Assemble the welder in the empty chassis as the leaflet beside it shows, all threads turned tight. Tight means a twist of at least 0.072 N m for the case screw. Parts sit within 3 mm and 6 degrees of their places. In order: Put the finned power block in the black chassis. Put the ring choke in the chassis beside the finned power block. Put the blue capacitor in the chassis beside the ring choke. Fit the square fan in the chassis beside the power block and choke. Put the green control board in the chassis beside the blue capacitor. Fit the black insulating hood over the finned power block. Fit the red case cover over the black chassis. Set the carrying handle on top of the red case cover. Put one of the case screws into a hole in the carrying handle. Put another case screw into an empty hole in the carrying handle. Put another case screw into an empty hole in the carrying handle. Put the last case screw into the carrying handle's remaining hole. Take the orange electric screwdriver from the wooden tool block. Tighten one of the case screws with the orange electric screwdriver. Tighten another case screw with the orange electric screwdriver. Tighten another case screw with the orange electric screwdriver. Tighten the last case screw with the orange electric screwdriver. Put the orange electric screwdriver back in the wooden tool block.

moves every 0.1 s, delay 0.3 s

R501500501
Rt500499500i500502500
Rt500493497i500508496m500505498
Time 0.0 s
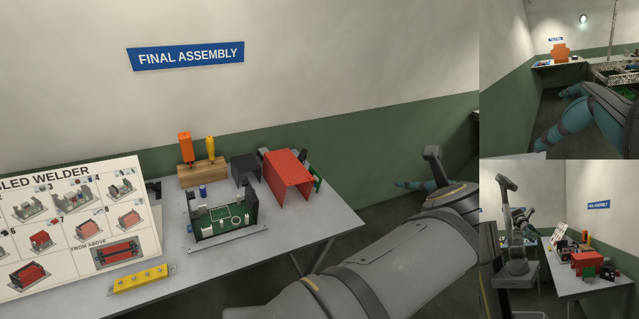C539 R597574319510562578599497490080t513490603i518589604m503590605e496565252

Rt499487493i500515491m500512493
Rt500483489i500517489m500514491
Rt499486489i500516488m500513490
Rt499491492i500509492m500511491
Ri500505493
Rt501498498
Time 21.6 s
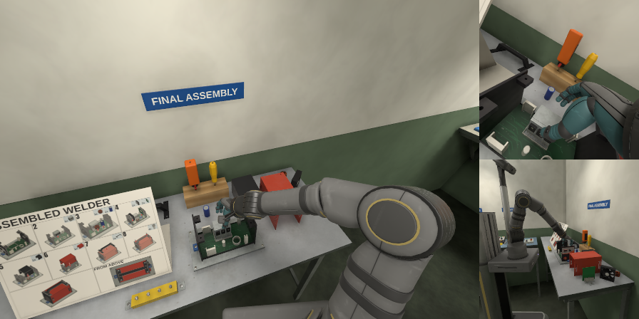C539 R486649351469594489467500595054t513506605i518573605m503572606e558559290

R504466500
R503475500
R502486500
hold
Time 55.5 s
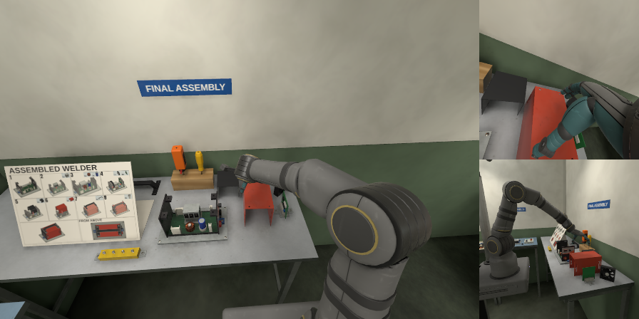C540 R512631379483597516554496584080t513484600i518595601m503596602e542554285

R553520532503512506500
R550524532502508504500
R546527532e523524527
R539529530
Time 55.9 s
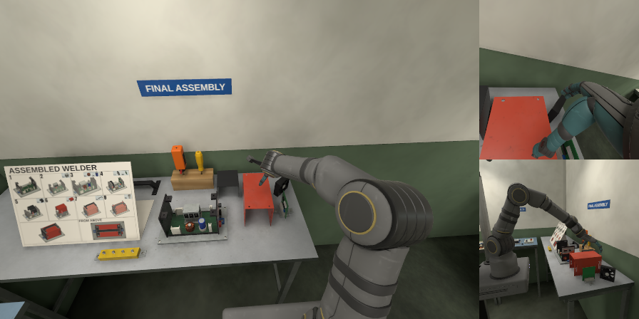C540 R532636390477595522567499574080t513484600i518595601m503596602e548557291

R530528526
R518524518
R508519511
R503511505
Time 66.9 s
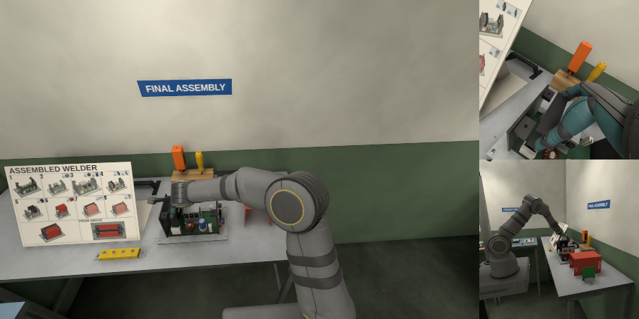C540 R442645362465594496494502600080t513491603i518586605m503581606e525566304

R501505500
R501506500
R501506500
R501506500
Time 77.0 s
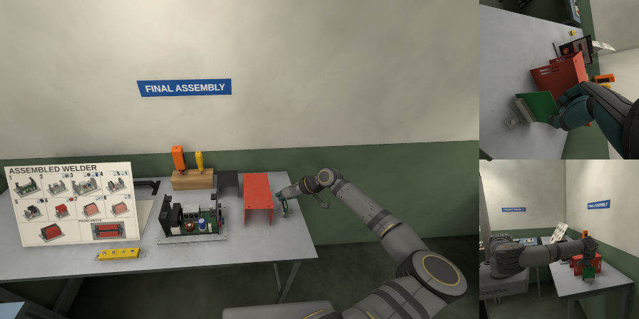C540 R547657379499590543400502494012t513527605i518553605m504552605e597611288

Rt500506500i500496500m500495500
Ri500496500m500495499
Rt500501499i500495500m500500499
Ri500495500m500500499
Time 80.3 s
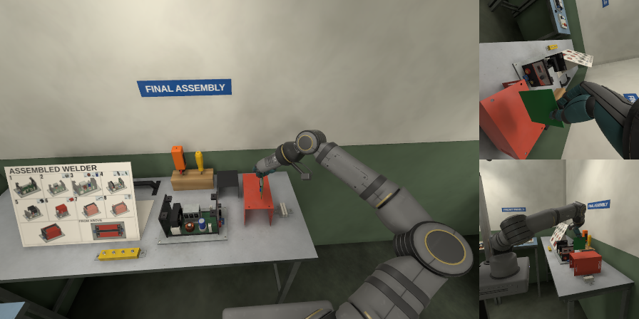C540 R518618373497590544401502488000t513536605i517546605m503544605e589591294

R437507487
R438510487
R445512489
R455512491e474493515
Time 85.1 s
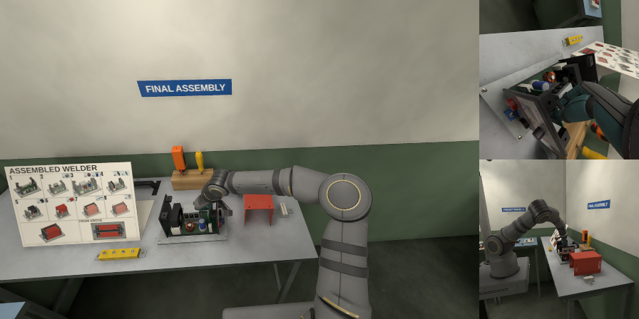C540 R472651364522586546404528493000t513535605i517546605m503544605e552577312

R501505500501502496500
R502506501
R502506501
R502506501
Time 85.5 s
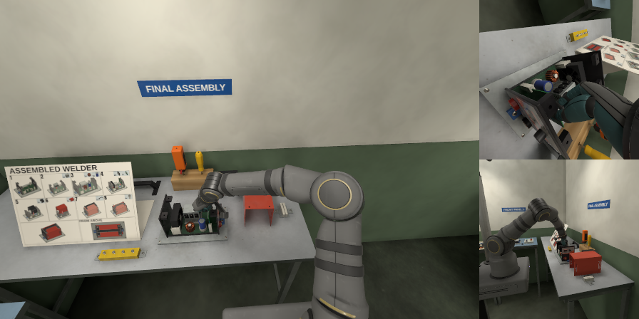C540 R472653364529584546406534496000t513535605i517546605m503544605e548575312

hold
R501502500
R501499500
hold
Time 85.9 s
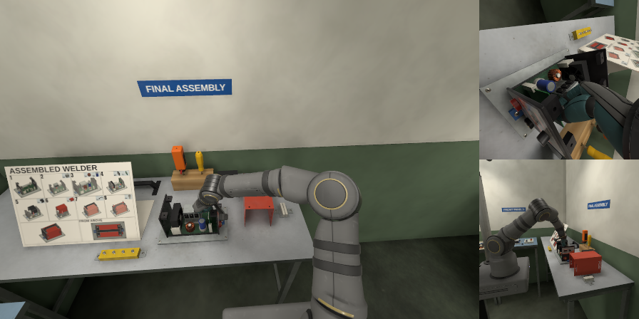C540 R472655364530583547407535497000t513535606i517546605m503544605e547575313

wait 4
R502500500500500500500t499509497i500495498m500496498
Rt500501500i500499500m500499500
Rt500499500i500501500m500501500
Rt500499500i500502500m500502500
Rt500499500i500502500m500502500
Rt500498500i500503500m500503500
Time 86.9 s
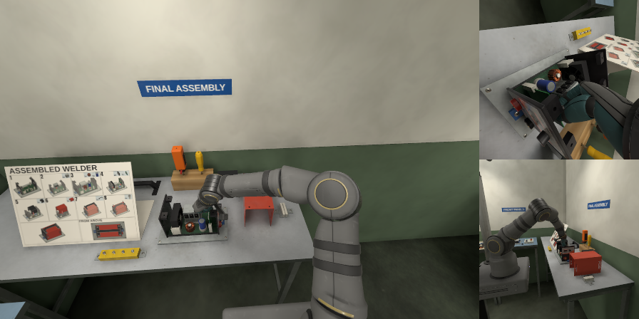C540 R472655364530583547406535497000t512534606i517546605m503545605e547575313

Rt500494499i500507500m500505500
Rt500495499i501508500
Rt500497499i501508501m501502500
Ri501504501
Ri500498500
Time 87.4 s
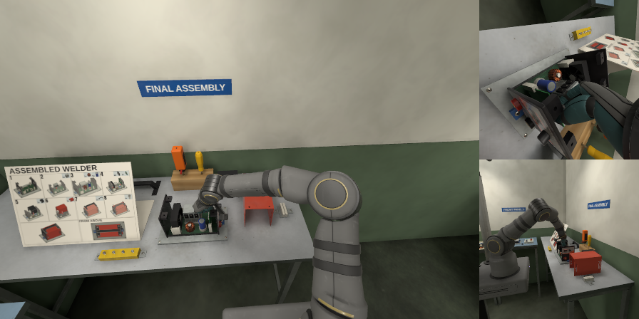C540 R472655364530583547407535497005t513531606i517549605m503549605e547575313

Ri500495500
Ri500495500
hold
hold
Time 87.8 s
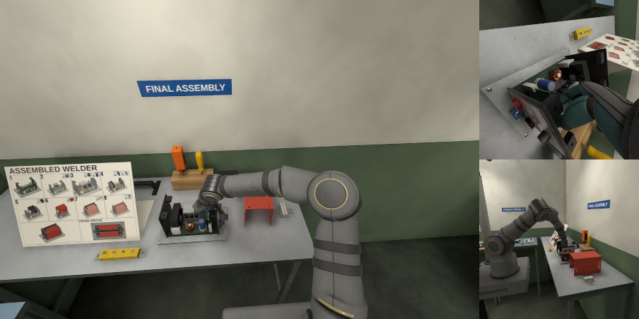C540 R472655364530583547407536497012t513528605i518556606m504551605e547575313

hold
R500493500
R500487500
R501482501
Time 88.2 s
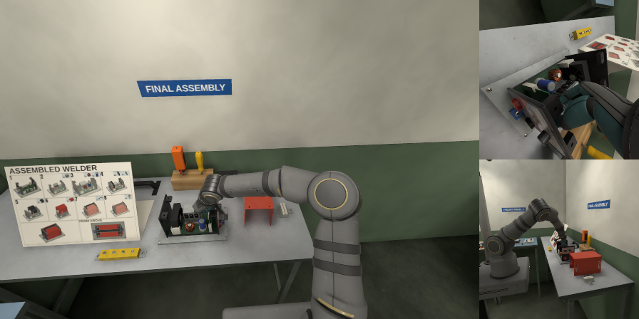C540 R472655364530583547407536497010t513528605i518551606m504550605e547575313

R501480501t500497500i500502500m500503500
R501477503t500492500i500508500m500508500
R502476505t500487500i500513500m500513500
R503477510t500483500i500517500m500516500
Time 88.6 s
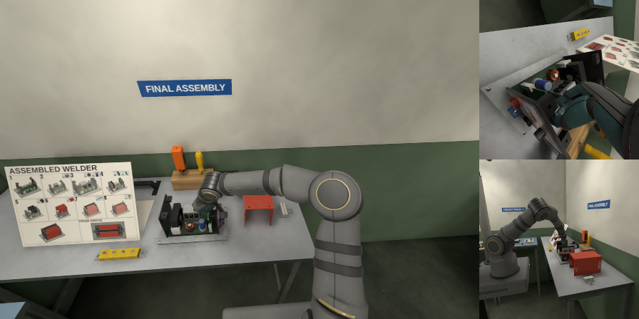C540 R472651364530583547407536497010t513528605i518551605m504550605e547574312

R504478516t500482500i500518500m500518500
R507481524t500475499i500518500m500518500
R508483530t500480499i500518499m500518500
R509489534t500482497i500517497m500518499
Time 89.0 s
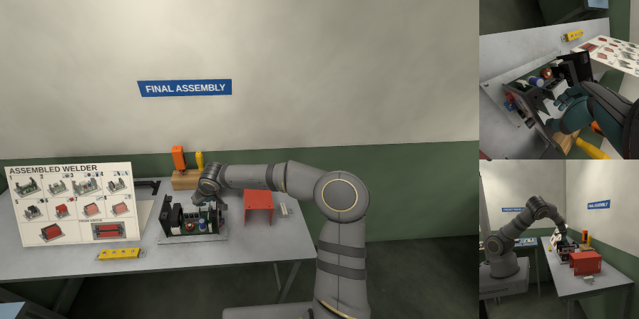C540 R472643366530583547407535497031t513519605i518563606m504563605e548573310

R510495536t500484494i500517494m500518495
R512502536t500488494i500512494e497520515
R512508535m500507496
R513511531500500502500m500503498
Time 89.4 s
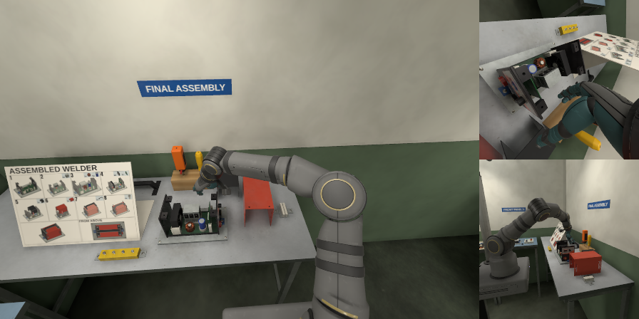C540 R475637375530583546407535497080t512492604i518586605m504586605e548575313

R513511527499500505500
R513508523499499509500
R514505522498499511500
R513503522498499513500
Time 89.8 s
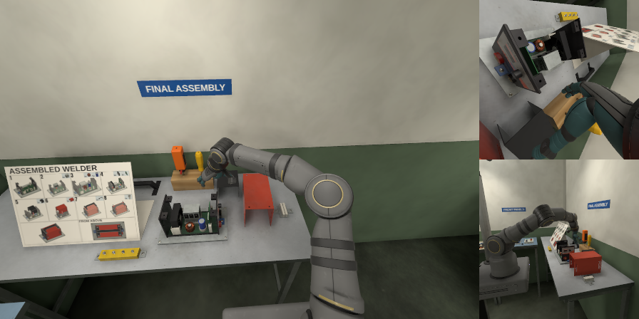C540 R479640387530584546406535497080t513481598i518598599m504598600e547583317

R513502523498499513500
R512503523498499513500
R512505522498499513500
R510509519499499512500
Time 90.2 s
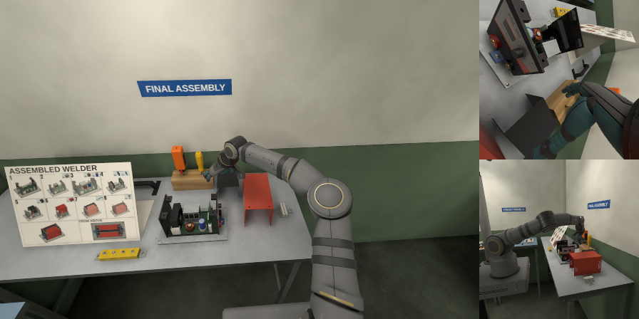C540 R483642395519588544403523495080t512481598i518598599m504599600e551590320

R508513516499500511500
R505516510500500508500
R503517506500500505500
R501512502
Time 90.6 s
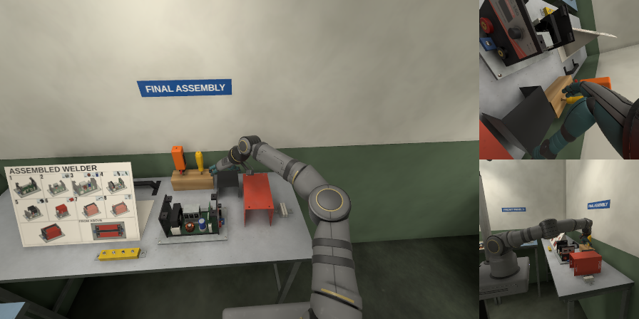C540 R487644403504591542401508493080t512481598i518598599m504599600e554598322

hold
hold
hold
hold
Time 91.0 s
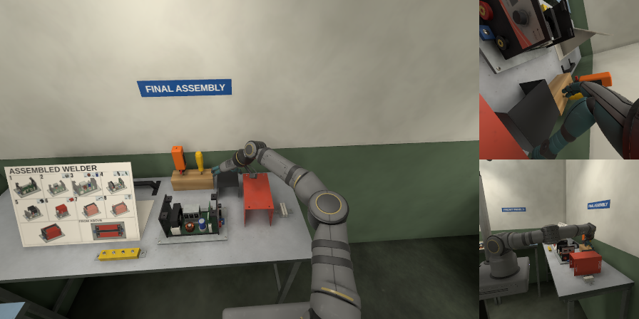C540 R488649406497591542400500493080t512481598i518598599m504599600e555604323

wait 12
R501505500
R501511499
R501517499
R501519499
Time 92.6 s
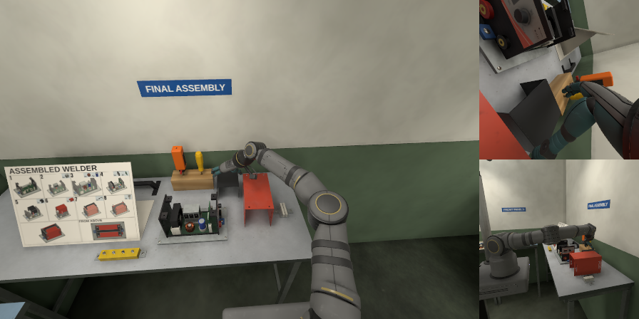C540 R488650406497591542400500493080t512481598i518598599m504599600e555604323

R501518499
R501515500
R501509500
Re501505500
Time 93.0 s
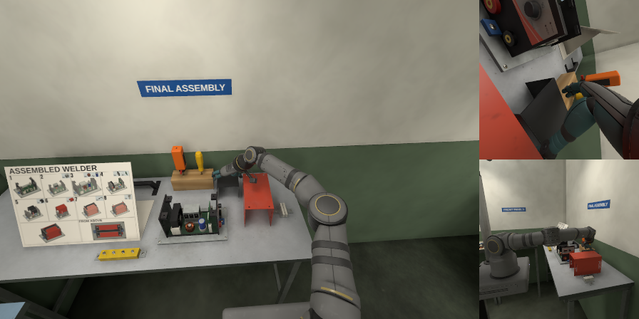C540 R488656405497591542400500493080t512481598i518598599m504599600e555606324

hold
hold
hold
Rt500502502i500497502m500497502
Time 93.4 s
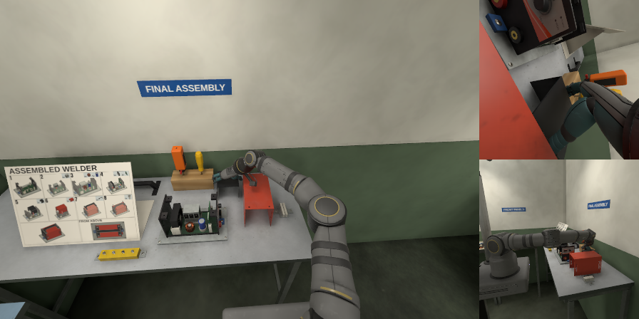C540 R488659405497591542400500493080t512481598i518598599m504599600e555608324

Rt500504502i500495503m500495503
Rt500504502i500499500m500495503
Ri500501499m500495503
Rt500497499m500495503
Rm500495502
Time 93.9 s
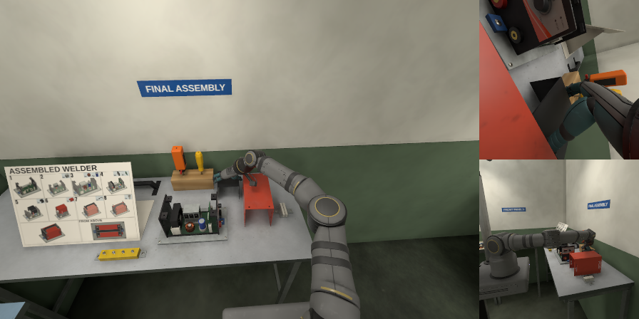C540 R488659405497591542400500493080t512483599i518596600m504595602e556608324

Rm500494501
Rm500494500
Rt500505502i500499501m500499500
Rt500511504i500496502m500499501
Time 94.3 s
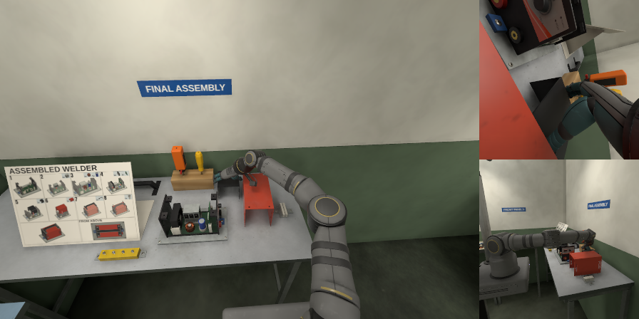C540 R488659405497591542400500493080t512481599i518598599m504590605e556608324

Rt500515505i500493503m500497501
Rt500511503m500495501
Rt500509503i500494502m500491501
hold
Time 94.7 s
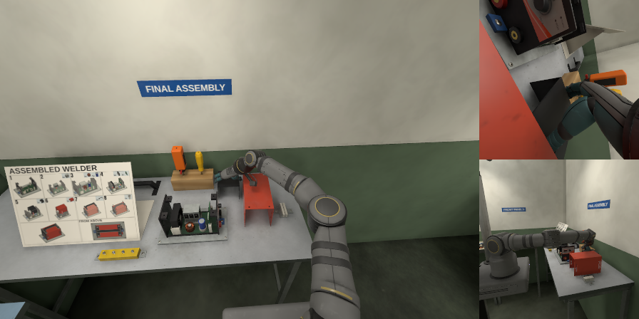C540 R488659405497591542400500493080t512484600i518596600m503590605e556608324

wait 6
R500500500
R500495500
R500490500
R500486500t500507501m500490501
R500486500
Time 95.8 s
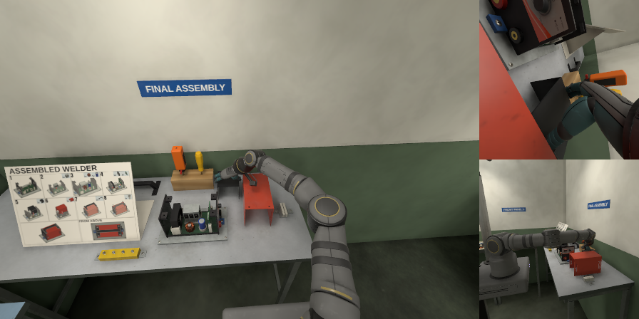C540 R488659406498591542400501493080t512486602i518594601m503590605e555608324

R500490500
Rt498505501i500494502m500489501
hold
hold
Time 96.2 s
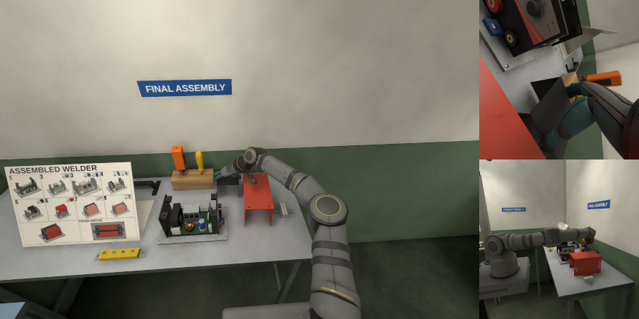C540 R488656405497591542400500493080t514488602i518594601m503590605e555606323

hold
Rt497505501
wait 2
R501491500500501500500
R500482499500502500500
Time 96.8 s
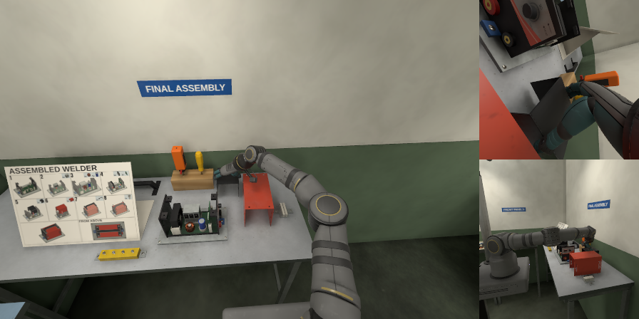C540 R488654405497591542400500493080t513487601i518593601m503590605e555606323

R499473497500505500500
R498468495500509500500
R496466492500513500500
R495466489500517500500e503466489
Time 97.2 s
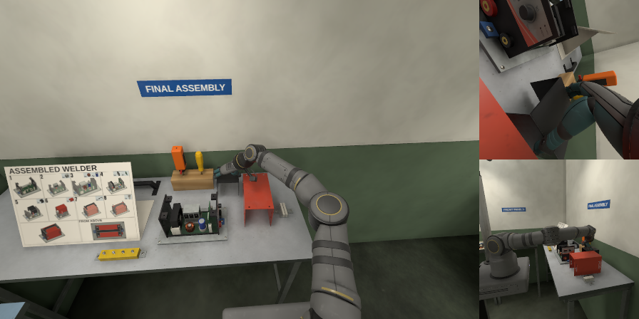C540 R488652405498591542400500494080t513487601i518593601m503590605e555604323

R492467486500520500500
R490467484500521500500
R488468482499522500500
R487469481499522500500m501489501
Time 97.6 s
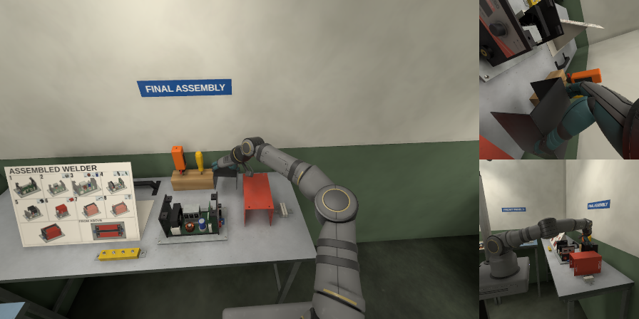C540 R487640403504591542400500508080t513487601i518593601m503590605e557594320

R485471480499522500500
R484474479500521500500
R484477479500520500500
R483479479500519501500
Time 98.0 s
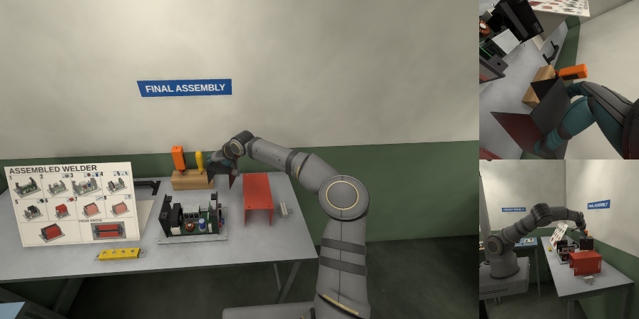C540 R483629397515591539406501534080t513487601i518593601m503590605e553579314

R482481478500520501500e475480482
R480483476500521500500e474484484
R478485474500522500500e472488486
R476487473500522500500e472492489
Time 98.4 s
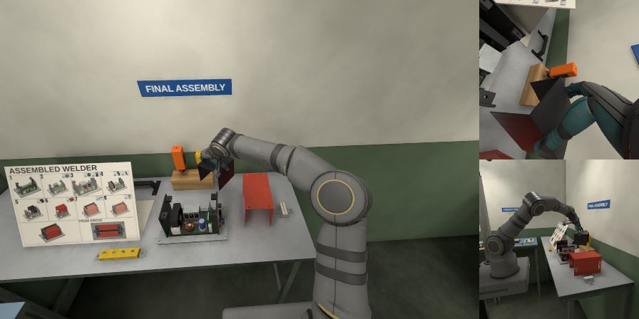C540 R477621390524591534417501556080t513487601i518593601m504590605e544567306

R476492472500522501500
R476497472500522500500
R478502474500522500500
R479507475500521500500
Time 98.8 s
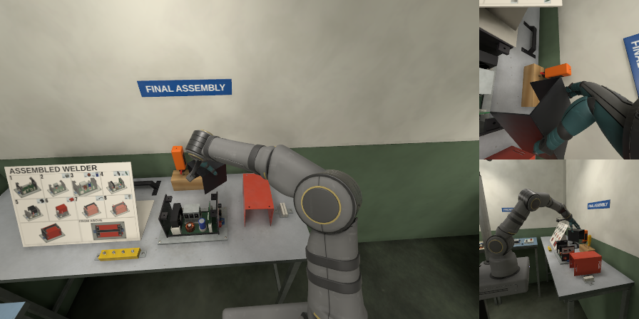C540 R470615381532591527435501576080t513487601i518593601m504590605e535562301

R483513477500520500500
R486518479500519500500
R490523483500518500500
R494526486500517500500
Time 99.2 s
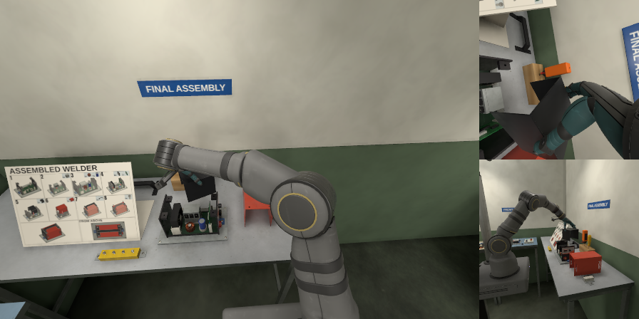C540 R462616371538591517457500590080t513487601i518593601m504590605e525563300

R498531490500515501500
R500534493500513501500
R501532496499509500500
R501525499
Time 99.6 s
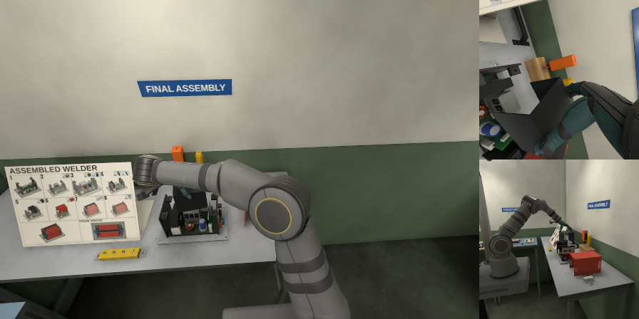C540 R457623364541591509479500598080t513487601i518593601m504590605e516567301

R501514500500502500500
hold
R501501500
Ri500494502
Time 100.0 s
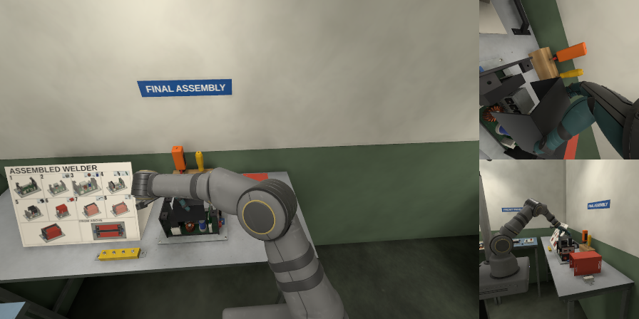C540 R457634362541591503491501600080t513487601i518593601m504590605e512571303

hold
hold
hold
hold
hold
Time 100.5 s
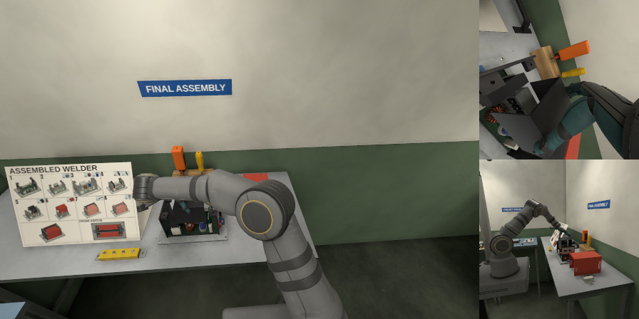C540 R457636362541591503492500600080t513487601i518593601m504590605e512572304

hold
hold
R502499500
hold
hold
R502499500
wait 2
R501506500
R501513500e500506506
R501519500
R502521501500501500500
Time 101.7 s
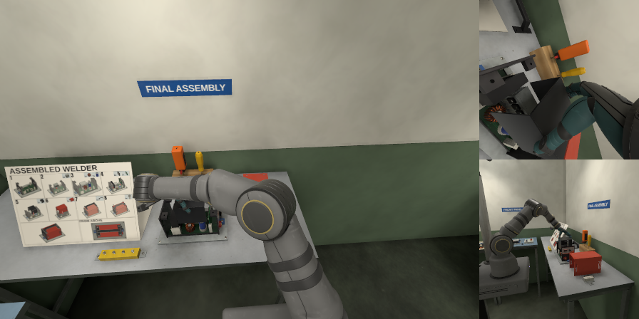C540 R457636362541591503492500600080t513487601i518593601m504590605e512571303

R502522501t499506501
R501522501
R501521500
R501518500
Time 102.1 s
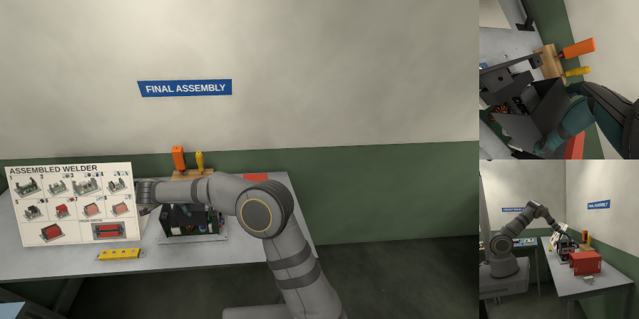C540 R457642362541591503492500600080t513487601i518593601m504590605e512574305

R501512500
R501505500
hold
hold
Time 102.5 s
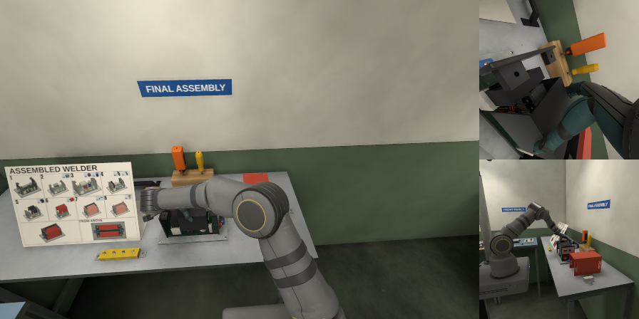C540 R457650362541591503493500600080t513487601i518593601m504590605e510576307

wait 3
R501500500
R501503500
R501505500500499500500
R500506500
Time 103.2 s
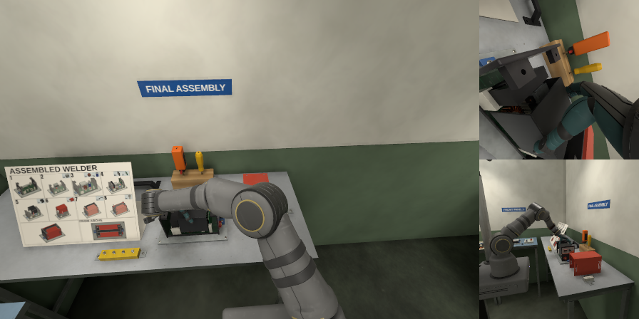C540 R457651362541591503493500600080t513487601i518593601m504590605e510577307

R501505500
R501506500
R501506501
R501506501
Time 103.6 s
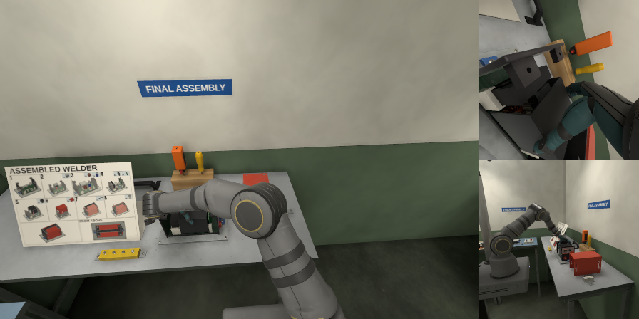C540 R457653362541591503492500600080t513487601i518593601m504590605e510577307

R501504501
R501502500
hold
R501499500
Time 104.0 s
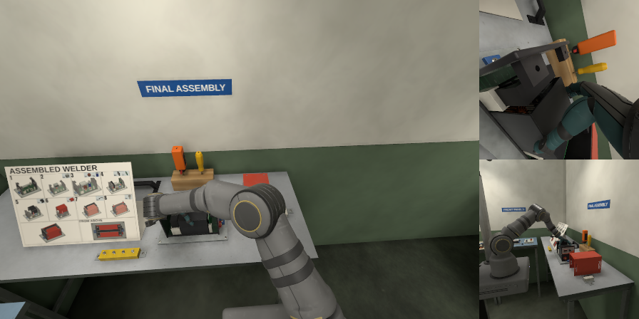C540 R457655362541591503492500600080t513487601i518593601m504590605e509578308

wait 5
Rt499504501i500496502m500493501
Rt500501500i500499500m500498500
Rt500499500i500501500m500501500
Rt500499499i500501499m500501499
Rt499498499i500502499m500502499
Ri500501499
hold
hold
Rt501499500i500501500m500505497
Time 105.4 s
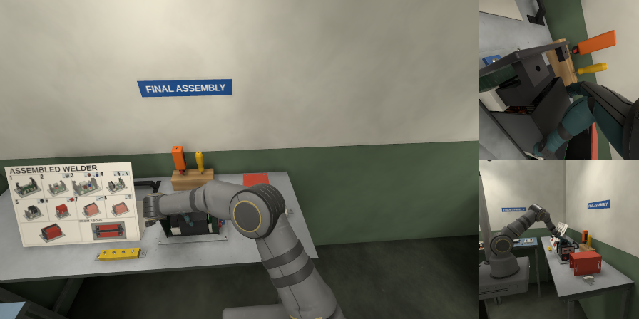C540 R457655362541591503492500600080t513485600i518596599m504592604e509578308

Rt501498499
Ri500500501
Rt500498499
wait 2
R500494500t500497498i500504497m500503497
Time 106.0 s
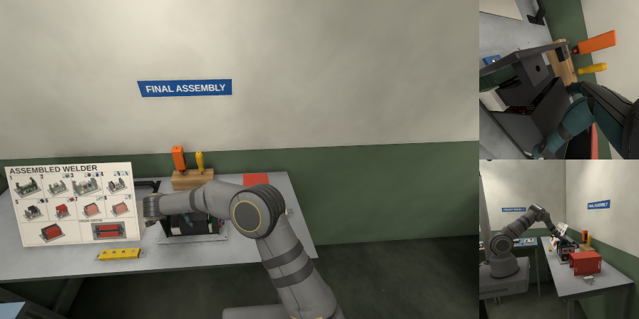C540 R457655362541591503492500600080t513482599i518597599m504598601e509578308

R499487500500502501500t500492495i499511492m500509493
R497478500500505502500t499491494i499511492m500510493
R496473500499508503500t500494495i500507495m500507495
R498472501500510504500t500496496
R501474502500512505500
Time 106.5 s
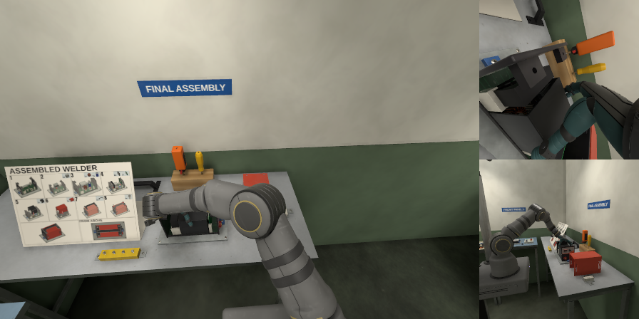C540 R457654362541591503492500600080t513480598i518599598m504599599e509578307

R507478503501513505500
R511481504501514506500
R518484505501516506500
R523486506501517507500
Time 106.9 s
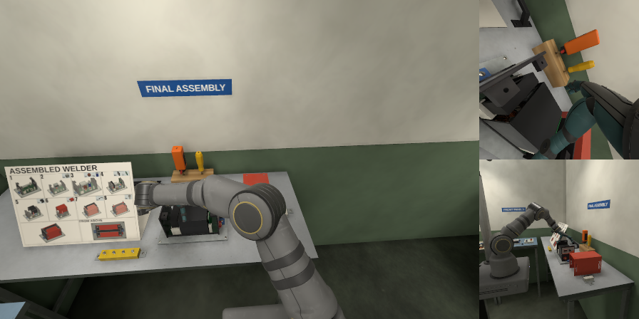C540 R456644362537593498504500600080t513471591i518608592m504608593e509576306

R528488507502519507500
R530490508503520507500
R532493509503522507500
R534496509504522507500e516493501
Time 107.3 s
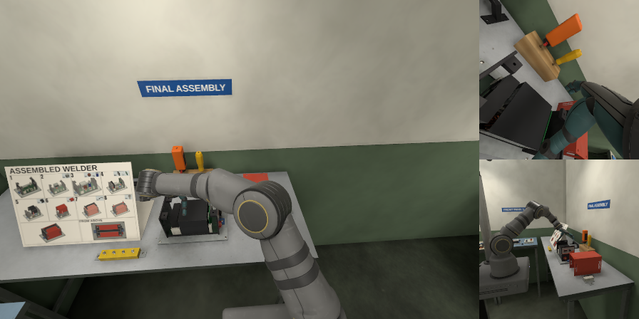C540 R461638363529596493522500597080t513471591i518608592m504608593e512573305

R534499510504522507500
R534500510505522507500
R532502510505522506500
R532503511506522506500
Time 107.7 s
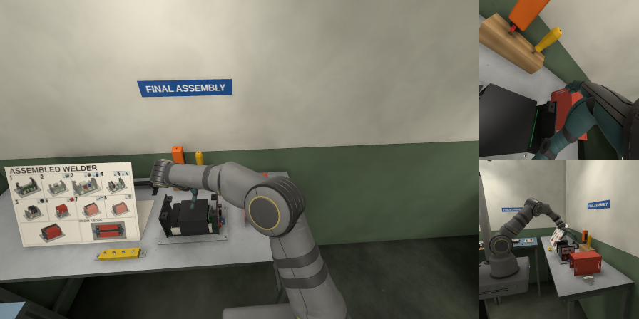C540 R471636366518598491547499588080t513471591i518608592m504608593e517570305

R532504512506522505500
R531505512507521505500
R531505512507521505500
R531504512507521504500
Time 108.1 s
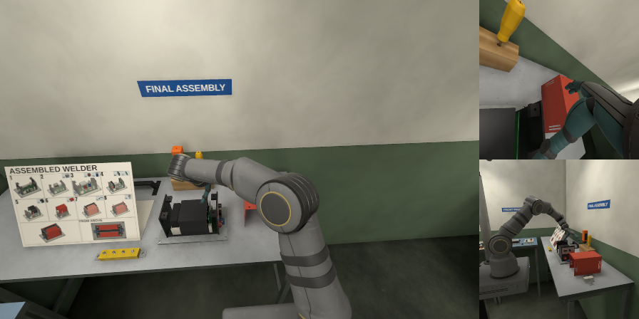C540 R482636370508599494569499573080t513471591i518608592m504608593e521568305

R532503511507522504500
R531503510508522503500
R531502509508522502500e508502504
R532502509508522502500
